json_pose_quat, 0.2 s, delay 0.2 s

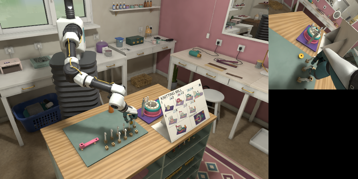R 351 -584 895, 0 0 -100, 87 49 0, 6, tips 15 32 124, 16 62 125, 6 44 74, -10 40 66, -21 39 60. Base. Camera 224 -1509 1672, 14 85 -51, 99 -15 2
{"arm": {"position": [0.351, -0.584, 0.895], "rotation": [0.002, -0.506, -0.862, 0.002], "gripper": 0.006, "thumb": [0.015, 0.032, 0.124], "index": [0.016, 0.062, 0.125], "middle": [0.006, 0.044, 0.074], "ring": [-0.010, 0.040, 0.066], "little": [-0.021, 0.039, 0.060]}, "base": [0.000, 0.000, 0.000]}

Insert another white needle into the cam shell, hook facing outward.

{"arm": {"position": [0.352, -0.584, 0.896], "rotation": [0.002, -0.502, -0.865, 0.002], "gripper": 0.001, "thumb": [0.014, 0.037, 0.124], "index": [0.016, 0.057, 0.125], "ring": [-0.010, 0.040, 0.065], "little": [-0.021, 0.039, 0.059]}}
